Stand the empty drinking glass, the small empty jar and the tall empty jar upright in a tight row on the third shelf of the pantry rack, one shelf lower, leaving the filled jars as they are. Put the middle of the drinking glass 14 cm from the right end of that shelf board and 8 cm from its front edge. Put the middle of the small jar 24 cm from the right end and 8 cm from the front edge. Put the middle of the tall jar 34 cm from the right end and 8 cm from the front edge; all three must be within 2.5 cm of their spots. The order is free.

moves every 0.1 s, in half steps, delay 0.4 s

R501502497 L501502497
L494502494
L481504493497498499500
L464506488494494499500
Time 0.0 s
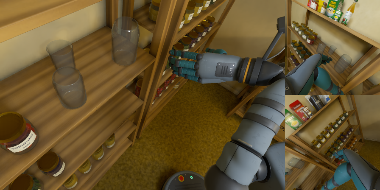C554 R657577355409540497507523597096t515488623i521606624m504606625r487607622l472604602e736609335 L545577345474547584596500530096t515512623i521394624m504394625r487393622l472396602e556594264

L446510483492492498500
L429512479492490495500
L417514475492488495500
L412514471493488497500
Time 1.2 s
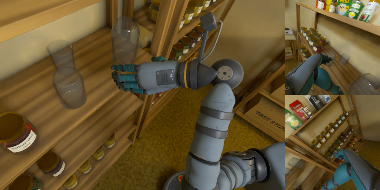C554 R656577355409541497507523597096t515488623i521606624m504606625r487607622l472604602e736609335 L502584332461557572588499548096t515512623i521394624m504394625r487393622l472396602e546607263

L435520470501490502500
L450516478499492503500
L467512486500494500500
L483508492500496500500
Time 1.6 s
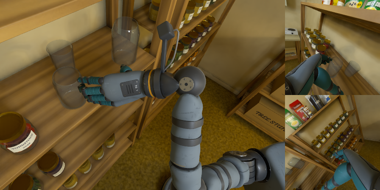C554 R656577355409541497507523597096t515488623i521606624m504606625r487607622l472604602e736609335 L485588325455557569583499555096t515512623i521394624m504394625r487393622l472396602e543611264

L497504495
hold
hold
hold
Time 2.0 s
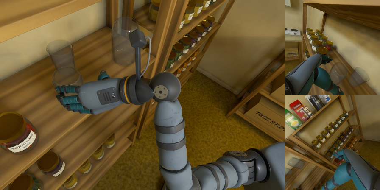C554 R656577355409541497507523597096t515488623i521606624m504606625r487607622l472604602e736609335 L473591321452557566581500559096t515512623i521394624m504394625r487393622l472396602e541615265

hold
hold
L507502496
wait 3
L495502489500498500500
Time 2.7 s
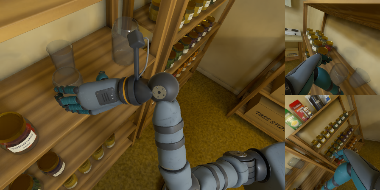C554 R656577355409541497507523597096t515488623i521606624m504606625r487607622l472604602e736609335 L473591321451557566580500560096t515512623i521394624m504394625r487393622l472396602e541615265

L487504480500496500500
L484506482
L483508489501500502500
L481522508
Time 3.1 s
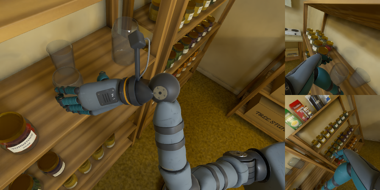C554 R656577355409541497507523597096t515488623i521606624m504606625r487607622l472604602e736609335 L473592320451557565580500560096t515512623i521394624m504394625r487393622l472396602e541615265

L477536527503502501500
L475542535503502501500
L476540532502500503500
L481532526
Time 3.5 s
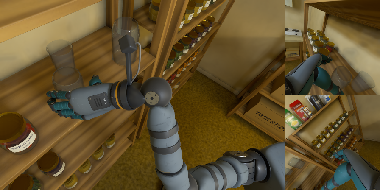C554 R656577355409541497507523597096t515488623i521606624m504606625r487607622l472604602e736609335 L468594319450557565579500561096t515512623i521394624m504394625r487393622l472396602e540617265

L487526520
L491520515
L493514512
L497508507
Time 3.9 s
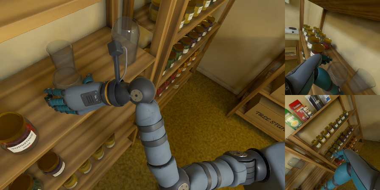C554 R656577355409541497507523597096t515488623i521606624m504606625r487607622l472604602e736609335 L462602327450555567580500560096t515512623i521394624m504394625r487393622l472396602e537622269

hold
hold
Lt500498501i500502501m500503500r500503500l500502501
L504502495t500492501i500508501m500508500r500508500l500506503
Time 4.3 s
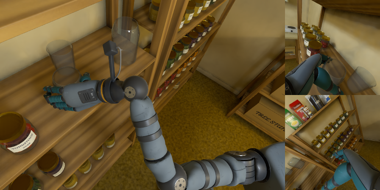C554 R656577355409541497507523597096t515488623i521606624m504606625r487607622l472604602e736609335 L460605331450555567580500560096t515512623i521394624m504394625r487393622l472396602e537622271

Lt500489501i500511501m500512500r500512500l500508504
Lt500488500i500513500m500512500r500512500
Lt500488500i500511500m500512500r500512500l500504502
Lt500497501i500499500m500499500r500504500l501504502
Lt500490502i500501501m500499500
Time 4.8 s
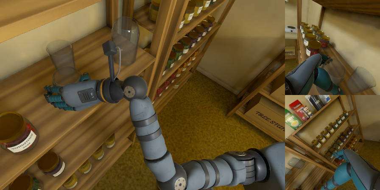C554 R656577355409541497507523597096t515488623i521606624m504606625r487607622l472604602e736609335 L460605331450555567580500560088t515505624i521402626m504401625r488401622l472401605e536622271

Lt501479501i500506501m500501500r500502500
L504500495t500474500i499511501m500505500r500504500
L504494495t500477500
L504488495t500476498i500514500m500508499l500502501
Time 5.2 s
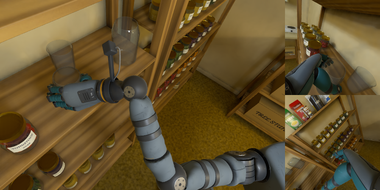C554 R656577355409541497507523597096t515488623i521606624m504606625r487607622l472604602e736609335 L460605331450555567580500560078t516500625i521407626m504406625r487408622l472406608e536622271

L505480497r501506500
L505476497
L507484496t501475499m500507500
L505494497
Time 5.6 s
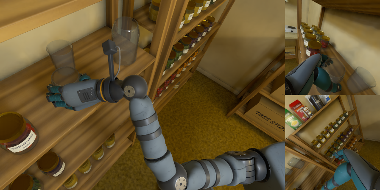C554 R656577355409541497507523597096t515488623i521606624m504606625r487607622l472604602e736609335 L460604331450555567580500560074t516496625i520408626m504406625r487407621l473407608e537621272

hold
hold
L518498491
L535494484
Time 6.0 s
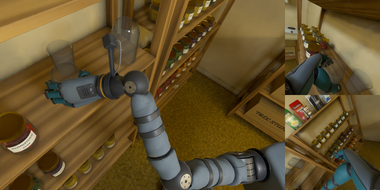C554 R656577355409540497507523597096t515488623i521606624m504606625r487607622l472604602e737609335 L460601331450555567580500560073t516497625i521410625m504407625r487408621l473409609e538617272

L555490474500502500500e503512472
R505502497 L569490467e504516466
L581490459501504502500e503524465
L588494455503506501500e505526461
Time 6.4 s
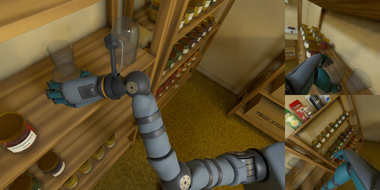C554 R656577355409541497507523597096t515488623i521606624m504606625r487607622l472604602e736609335 L463600329450555567580500560073t516497625i521410625m504407625r487408621l473409609e538619270

L592506457503506501500e516518447
L589524461500508500500e522518438
L573550477499508498500e520526446
L554574496499506498500
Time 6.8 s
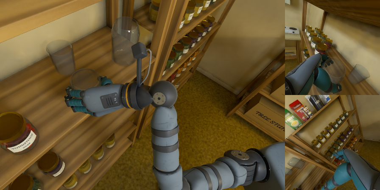C554 R656577355409541497507523597096t515488623i521606624m504606625r487607622l472604602e736609335 L480597322451553569582500558073t516497625i521410625m504407625r487408621l473409609e538625262

L538592514496506498500
L527598523495506496500
L521600525498506497500
L519600521498506497500
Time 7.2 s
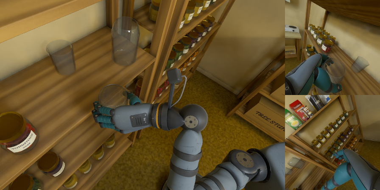C554 R656577355409541497507523597096t515488623i521606624m504606625r487607622l472604602e736609335 L496607317454553572584500554073t516497625i521410625m504407625r487408621l473409609e543631250

L512600523496508498500
L504598528497510499500
L491594537499512498500
L479588545500512500500e485516517
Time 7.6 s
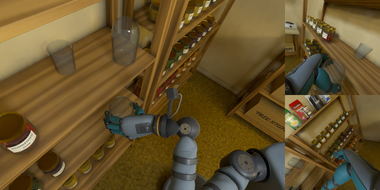C554 R656577355409541497507523597096t515488623i521606624m504606625r487607622l472604602e736609335 L500630323458555572587500550073t516497625i521410625m504407625r487408621l473409609e547637242

L469582551500512500500
L461576554500512500500
L458578553500512500500
L460578552501512502500
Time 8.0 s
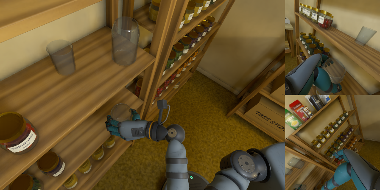C554 R656577355409541497507523597096t515488623i521606624m504606625r487607622l472604602e736609335 L498651332465556575591500542073t516497625i521410625m504407625r487408621l473409609e548640242

L461574549501514502500
L459572548501514502500
L464564540501512502500
L470552531500510500500
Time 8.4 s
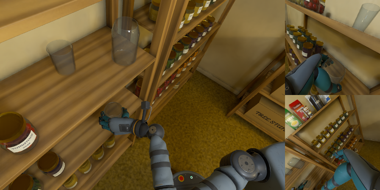C554 R656577355409541497507523597096t515488623i521606624m504606625r487607622l472604602e736609335 L490669345473556579594500533073t516497625i521410625m504407625r487408621l473409609e542641250

L478540521500506500500
L484532515501504502500
L492526510
L498524504500500500500
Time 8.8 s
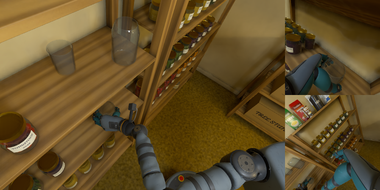C554 R656577355409541497507523597096t515488623i521606624m504606625r487607622l472604602e737609335 L482684354481555581597500523073t516497625i521410625m504407625r487408621l473409609e537642260

L500518500
L500514500
L501508497
hold
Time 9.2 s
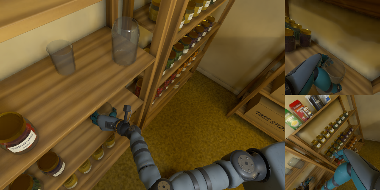C554 R656577355409541497507523597096t515488623i521606624m504606625r487607622l472604602e737609335 L480691357483555582598500520073t516497625i521410625m504407625r487408621l473409609e536643265

hold
hold
hold
L502500499
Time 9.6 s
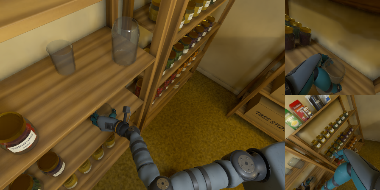C554 R656577355409541497507523597096t515488623i521606624m504606625r487607622l472604602e737609335 L479693357483555582598500520073t516497625i521410625m504407625r487408621l473409609e535643266

L500500500
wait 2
L503500498t500475499i499511501m501507500
hold
Lt500486500i500506500m501504500r500503500
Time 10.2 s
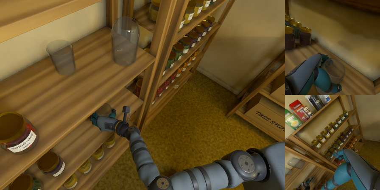C554 R656577355409541497507523597096t515488623i521606624m504606625r487607622l472604602e737609335 L479693357483555582598500521073t516497625i521410625m504407625r487408621l473409609e535643266

Lt500499500i500501500m500501500r500501500
Lt500501500i501500500m499499500r500499500l500499500
Lt500501500i500499500m499498500r500498500l500498499
Lt501501500i500498500m500497500r500497500l500497499
Lt501502500i500497500m500497500r500497500l500496499
Lt501508500i500491500m500493500r500492500l499490496
Lt500511499m500491500l499490495
Lr500493500l499491496
Lt499503499i500497499
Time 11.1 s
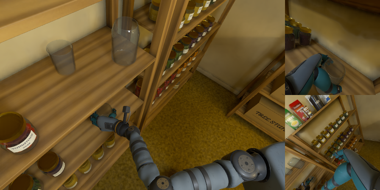C554 R656577355409541497507523597096t515488623i521606624m504606625r487607622l472604602e737609335 L479693357483555582598500521080t515500624i521406625m504404625r487404621l473408608e535643266

hold
hold
Li500499500
hold
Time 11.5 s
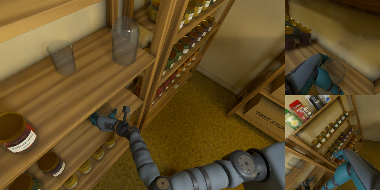C554 R656577355409541497507523597096t515488623i521606624m504606625r487607622l472604602e736609335 L479693357483555582598500521096t515511623i521398625m504396625r487396621l472399604e535643266

hold
hold
hold
hold
hold
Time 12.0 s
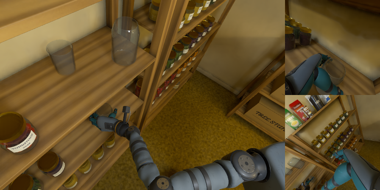C554 R656577355409541497507523597096t515488623i521606624m504606625r487607622l472604602e736609335 L479693357483555582598500521096t515510623i521396625m504395625r487396621l472398604e535643266

hold
L504494488
L506486477
L508476464
L512466456501502502500
L517452449503502501500
L523440444
L534428449500504500500t500502499i500498499m500498500r500497500l500497498
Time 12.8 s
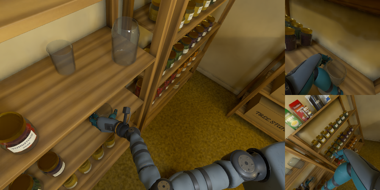C554 R656577355409541497507523597096t515488623i521606624m504606625r487607622l472604602e736609335 L480690354483555582598500521096t515510623i521396625m504395625r487396621l472398604e537643261

L545422459
L555420474498504501500t500502500
L562422486497504499500i500499500
L566424491496502498500
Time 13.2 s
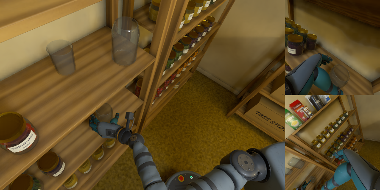C554 R656577355409541497507523597096t515488623i521606624m504606625r487607622l472604602e736609335 L484678342483554582598500520096t515510623i521396625m504395625r487396621l472398604e544638247

L567424493496500498500l499498499e527464480
L566422495497500499500
L563420495497498499500
L557416499497498499500e507480500
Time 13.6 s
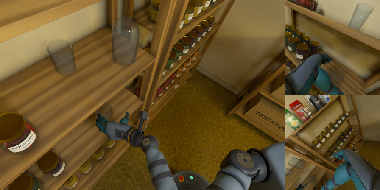C554 R656577355409541497507523597096t515488623i521606624m504606625r487607622l472604602e736609335 L496660337485556582598500518096t515513623i521393624m504394625r487393621l473398603e552628239

L551412505e492492513
L538410514499500498500e480486527
L521410525e472472542
L501414542503502498500e467468555
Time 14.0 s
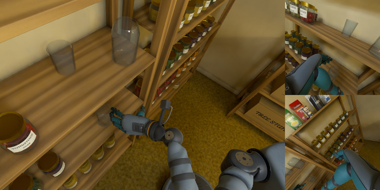C554 R656577355409541497507523597096t515488623i521606624m504606625r487607622l472604602e736609335 L510643336484559579598501519096t515512623i521394624m504394625r487393621l472396602e555622237

L484420553504502500500
L468432561506502501500
L461444566506504501500
L462456563506504501500
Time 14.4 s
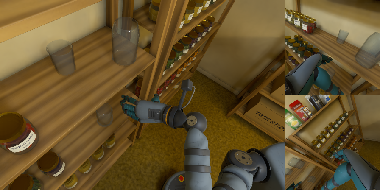C554 R656577355409541497507523597096t515488623i521606624m504606625r487607622l472604602e736609335 L516622340484560579598500520096t515512623i521394624m504393625r487393621l472396602e550617246

L465466553507502503500
L476476540507502503500
L486484526
L495492510
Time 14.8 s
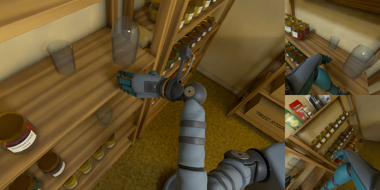C554 R656577355409541497507523597096t515488623i521606624m504606625r487607622l472604602e736609335 L509608355486558580599500517096t515512623i521394624m504394625r487393621l472396602e544611262

hold
hold
hold
hold
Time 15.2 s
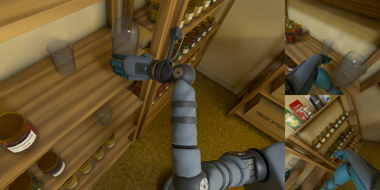C554 R656577355409541497507523597096t515488623i521606624m504606625r487607622l472604602e736609335 L504603363487556582599500516096t515512623i521394624m504393625r487393621l472396602e543608268

Lt501503499i500496498m500498499
Lt501511495i500488494m500492496r500496498l500498499
Lt500518490i500483490m500484490r501492495l500493495
Lt501520485i500479485m501482487r500482488l498485488
Lt498513489i500483486m501488490r500481486l498483485
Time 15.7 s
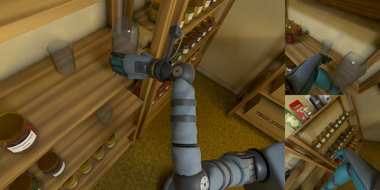C554 R656577355409541497507523597096t515488623i521606624m504606625r487607622l472604602e736609335 L504603363487555582599500516096t515513623i521394624m504393625r487393621l472396602e543608268

Lt500507493m500490492
Lt499503497i500496495r500493494
Lr500497497l500496495
L502500499t500497503i500504503m500504503r500504503l502503503
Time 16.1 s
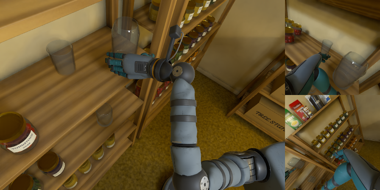C554 R656577355409541497507523597096t515488623i521606624m504606625r487607622l472604602e736609335 L504603363487555582599500516096t516534609i521374612m504375613r487376611l470383592e543608268

L498498508t500490508i500510508m500510508r500510508l502505505
L497496521497500499500t500492507i500501501m500501500r500506505l501504504
L492494536t500491506i500505503m500503501r500505504l501503503
L487492546t501500500i500503503m500504503r500502502
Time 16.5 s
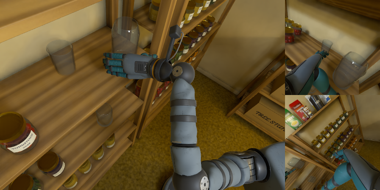C554 R656577355409541497507523597096t515488623i521606624m504606625r487607622l472604602e736609335 L504603363487555582599500516096t515536607i521371608m504370609r487370605l470376585e543608268

L487484546503504501500t500500499i500504504m500504504r500503503
L489480543508506502500t500501499i500504503m500504503r500503503l500503503
L494486535511504502500t500498501i500504503m500504503r500503502
L498498530508504502500t500499502i500506504m500505504r500504503l500503503
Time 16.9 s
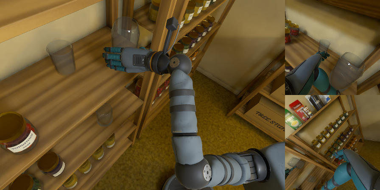C554 R656577355409541497507523597096t515488623i521606624m504606625r487607622l472604602e736609335 L501602372487557581599500516096t515526615i521377613m504376613r487378612l471382591e545603276

L499506524t500498501r500503502l500503503
L499510517503500501500t500497502m500503502
L503506508t500496502r500501500
Lt500494503i500503501m500502501
